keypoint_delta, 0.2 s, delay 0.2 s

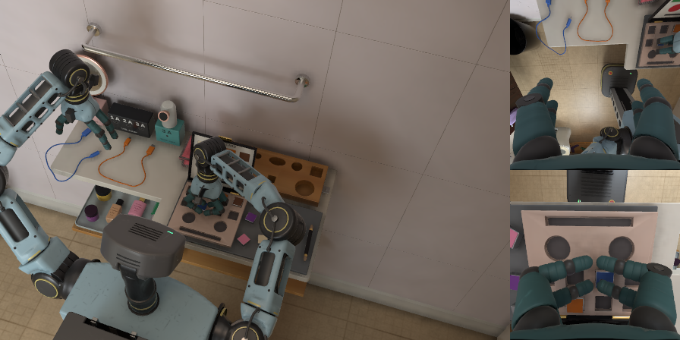R -61 1492 916, -7 96 -25, -97 0 26, 3, tips 19 -10 109, 19 9 108, -19 10 108, -19 -10 108. L -354 1204 963, 0 100 0, 95 0 -32, 112, tips 19 66 131, 19 -66 131, -19 -66 131, -19 66 131. Base. Camera 1525, 5 81 58, 100 -6 0

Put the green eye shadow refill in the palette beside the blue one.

R612497474544496486481497481t500484501i500516502m500516501r500484501 L500500500 B500500500
